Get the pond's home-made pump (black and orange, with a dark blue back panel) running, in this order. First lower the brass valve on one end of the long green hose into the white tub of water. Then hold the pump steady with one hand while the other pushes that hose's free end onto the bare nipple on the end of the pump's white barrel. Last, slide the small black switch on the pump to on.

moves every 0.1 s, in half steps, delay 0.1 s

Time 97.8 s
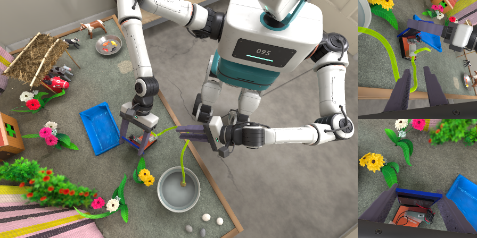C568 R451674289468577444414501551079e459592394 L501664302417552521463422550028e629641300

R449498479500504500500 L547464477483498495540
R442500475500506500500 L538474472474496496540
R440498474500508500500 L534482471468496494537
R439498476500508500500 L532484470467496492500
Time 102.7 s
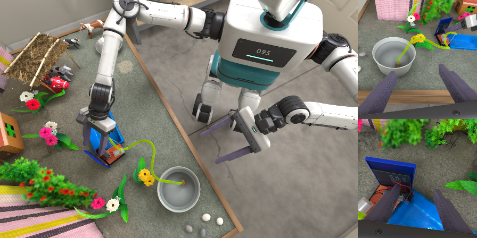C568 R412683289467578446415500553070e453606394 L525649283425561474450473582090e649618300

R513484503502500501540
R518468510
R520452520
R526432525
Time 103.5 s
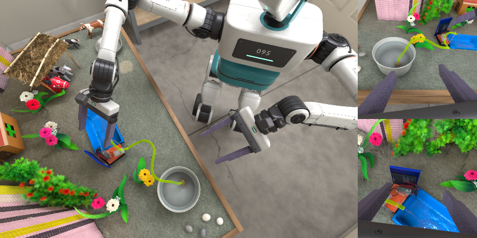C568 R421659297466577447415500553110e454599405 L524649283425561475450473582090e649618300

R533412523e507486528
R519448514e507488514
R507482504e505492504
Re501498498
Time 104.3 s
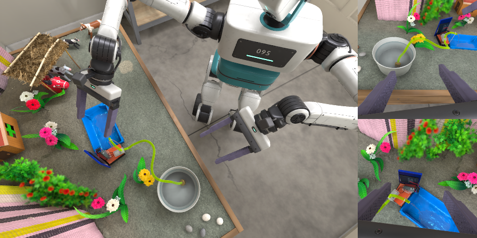C568 R426645301466578447415500553110e456596411 L524649283425561474450473582090e649618300

hold
hold
hold
hold
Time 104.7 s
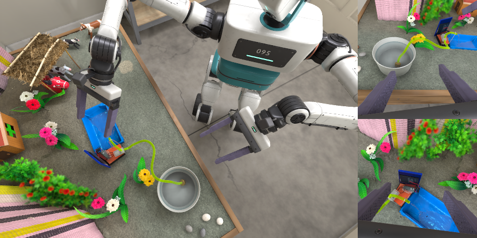C568 R426645301466578447415500553110e456596411 L524649283425561474450473582090e649618300

hold
hold
hold
hold
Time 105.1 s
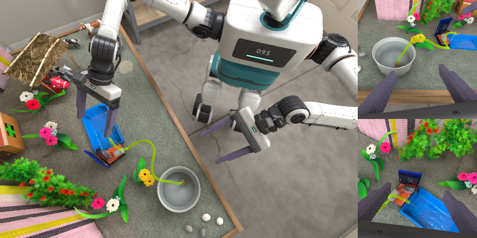C568 R426645301466578447415500553110e456596411 L524649283425561474450473582090e649618300

hold
hold
hold
hold
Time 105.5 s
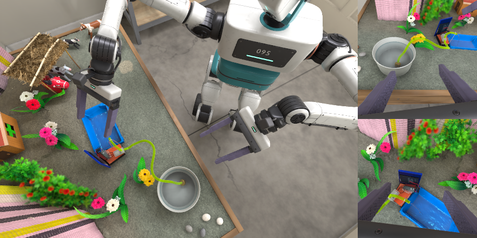C568 R426645301466578447415500553110e456596411 L524649283425561474450473582090e649618300

hold
hold
hold
hold
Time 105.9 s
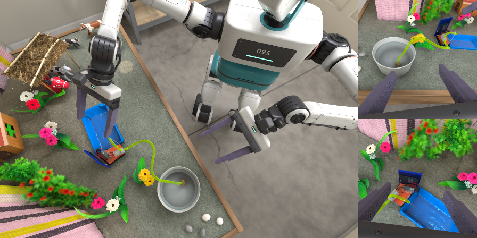C568 R426645301466578447415500553110e456596411 L524649283425561474450473582090e649618300

hold
hold
hold
hold
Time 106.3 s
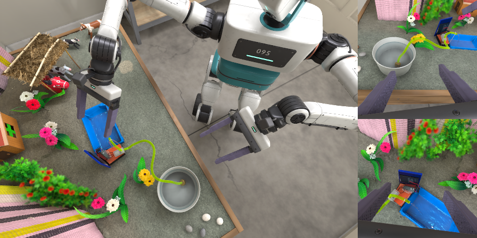C568 R426645301466578447415500553110e456596411 L524649283425561474450473582090e649618300

hold
hold
hold
hold
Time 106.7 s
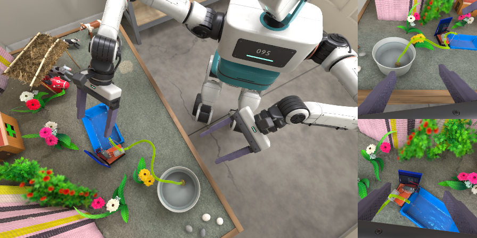C568 R426645301466578447415500553110e456596411 L524649283425561474450473582090e649618300

hold
hold
hold
hold
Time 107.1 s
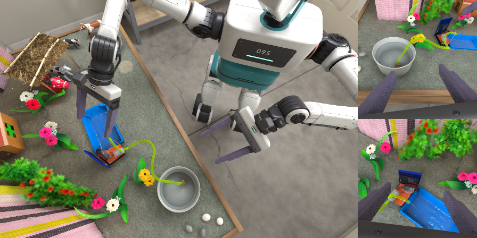C568 R426645301466578447415500553110e456596411 L524649283425561474450473582090e649618300

hold
hold
hold
hold
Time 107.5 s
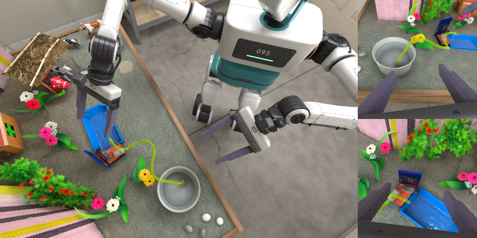C568 R426645301466578447415500553110e456596411 L524649283425561474450473582090e649618300

done
